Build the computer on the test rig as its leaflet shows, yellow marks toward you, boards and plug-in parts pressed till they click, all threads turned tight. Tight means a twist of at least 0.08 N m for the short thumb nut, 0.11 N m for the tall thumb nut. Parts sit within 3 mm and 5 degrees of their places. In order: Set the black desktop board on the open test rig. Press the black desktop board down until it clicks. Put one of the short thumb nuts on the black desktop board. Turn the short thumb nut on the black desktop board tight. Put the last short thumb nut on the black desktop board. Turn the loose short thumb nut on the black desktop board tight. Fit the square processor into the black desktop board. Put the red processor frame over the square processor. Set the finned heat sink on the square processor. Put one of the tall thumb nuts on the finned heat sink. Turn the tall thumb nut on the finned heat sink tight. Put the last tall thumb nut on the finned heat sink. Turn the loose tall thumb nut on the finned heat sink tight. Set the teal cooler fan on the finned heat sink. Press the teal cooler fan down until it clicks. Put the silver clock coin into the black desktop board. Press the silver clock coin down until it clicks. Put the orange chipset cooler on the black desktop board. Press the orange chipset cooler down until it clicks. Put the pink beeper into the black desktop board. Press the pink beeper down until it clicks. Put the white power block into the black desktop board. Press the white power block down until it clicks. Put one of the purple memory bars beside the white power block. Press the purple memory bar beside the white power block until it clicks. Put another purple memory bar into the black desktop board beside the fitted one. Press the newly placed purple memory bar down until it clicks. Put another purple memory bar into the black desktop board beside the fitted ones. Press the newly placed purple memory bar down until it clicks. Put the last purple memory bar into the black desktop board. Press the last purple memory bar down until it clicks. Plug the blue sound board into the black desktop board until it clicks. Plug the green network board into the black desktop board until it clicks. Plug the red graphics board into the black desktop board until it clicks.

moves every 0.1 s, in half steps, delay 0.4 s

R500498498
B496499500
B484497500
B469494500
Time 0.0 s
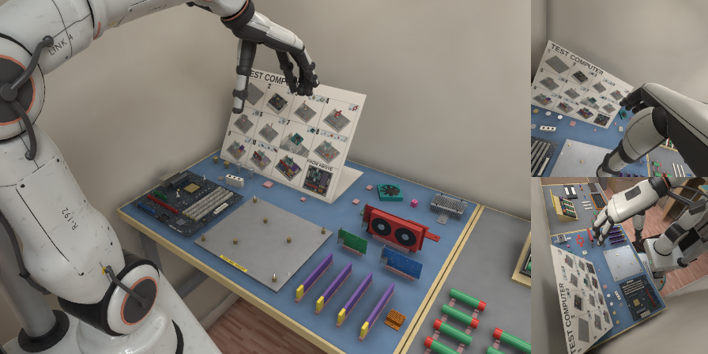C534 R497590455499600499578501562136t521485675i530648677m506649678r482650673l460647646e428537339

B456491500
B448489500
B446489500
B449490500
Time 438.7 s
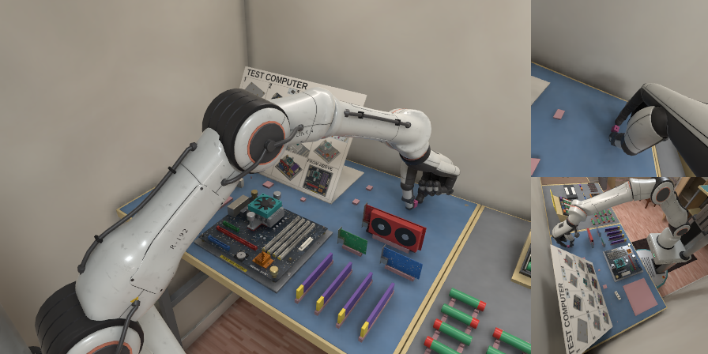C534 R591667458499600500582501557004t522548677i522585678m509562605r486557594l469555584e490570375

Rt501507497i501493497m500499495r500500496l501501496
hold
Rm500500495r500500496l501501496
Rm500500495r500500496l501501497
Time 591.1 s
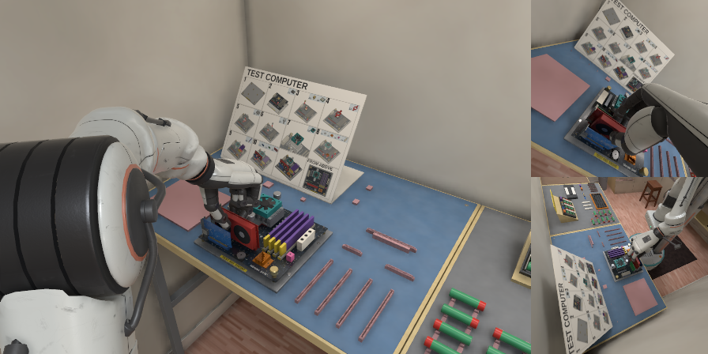C534 R474648422504600500561497579015t521547676i534584678m506584678r485561580l469560572e466545297

Rm502501500r501495506l502497508
Rt500501500r500497506
Rm501500500r500498505l501499503
R500496498t500497500i500504500m501504500l500500503
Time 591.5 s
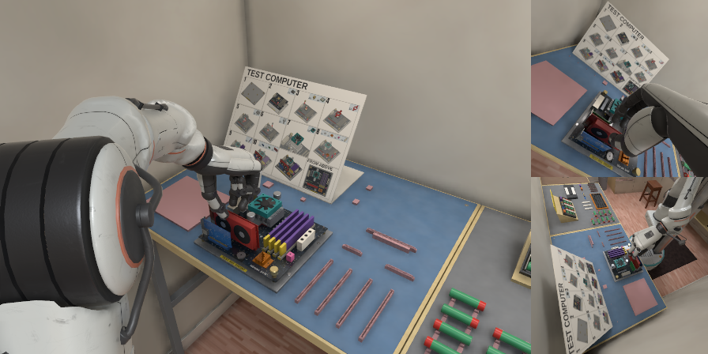C534 R474641422504600500561497579024t521543676i534588678m507589678r485560584l468559576e466544295

R500482498t500491500i500509500m500509500r500500503
R503466495t500486500i500514500m500514500
R518456483t500484500i500516500m500516500r500501502l501499501
R537454471t500483500i500517500m500517500
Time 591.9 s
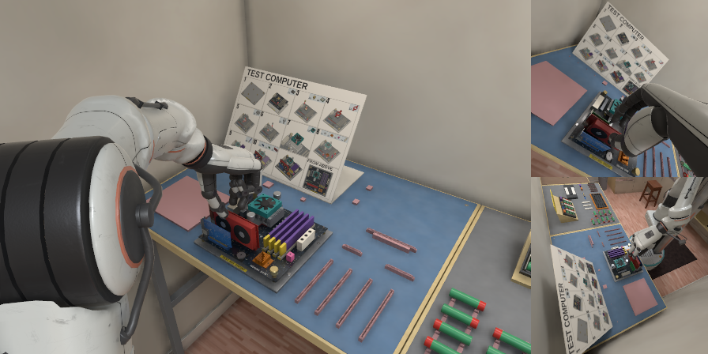C534 R474641422504600500561497579025t521543676i534590678m509590678r486556591l469556582e466544295

R556458457500500502500t500483500i500517500m500517500
R569466446499502504500t500482500i500517500m500517500
R577472439499502504500t500487500i500512500m500512500
R574476441497500503500
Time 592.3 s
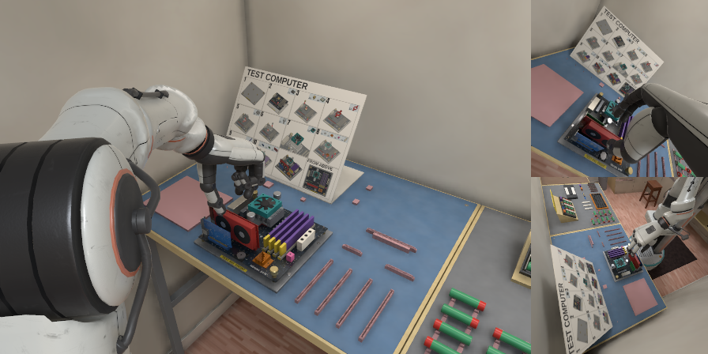C534 R478633419504600501561497579063t521525676i534609678m509609678r486557593l470555585e467542290

R567478447
R557482455498502502500
R540486466
R525492479
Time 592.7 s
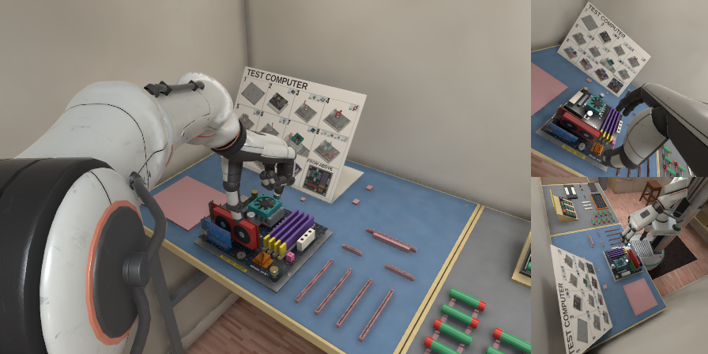C534 R493626408501600500561499579098t521507676i534626678m509626678r486557593l470555585e471538278

R513496488
hold
R500498498500500500500
hold
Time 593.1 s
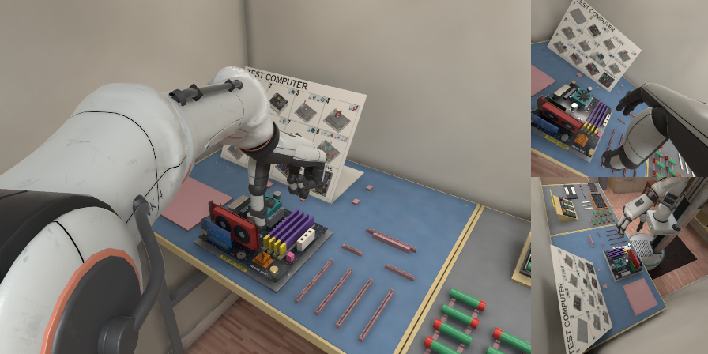C534 R503624401500600499562501579099t521506676i534626678m509627678r486557593l470555585e472537272

hold
hold
hold
hold
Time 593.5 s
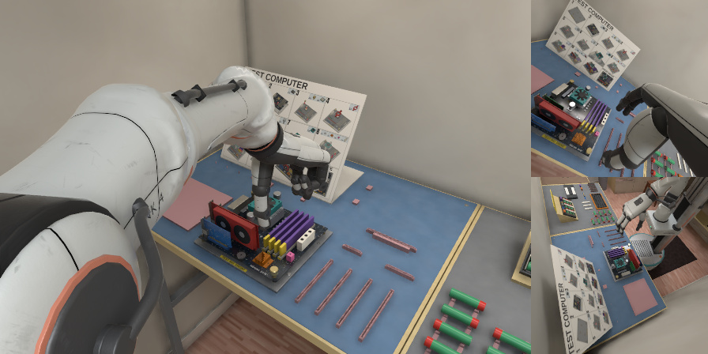C534 R503624400500600499562501579099t521506676i534626678m509627678r486557593l470555585e472537271

hold
hold
hold
hold
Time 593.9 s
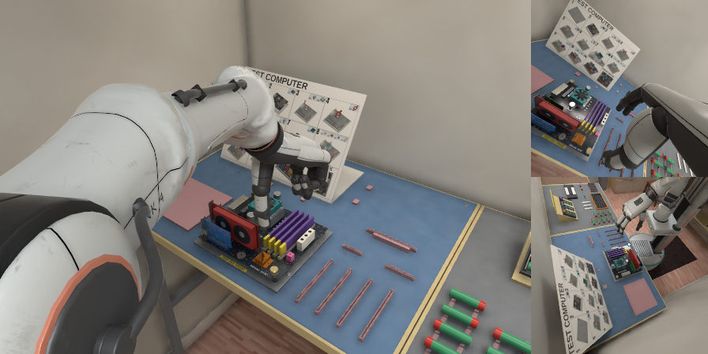C534 R503624400500600499562501579099t521506676i534626678m509627678r486557593l470555585e472537271

hold
hold
hold
hold
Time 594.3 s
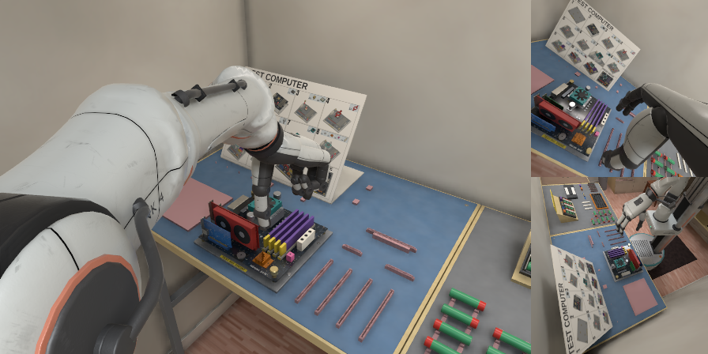C534 R503624400500600499562501579099t521506676i534626678m509627678r486557593l470555585e472537271

done
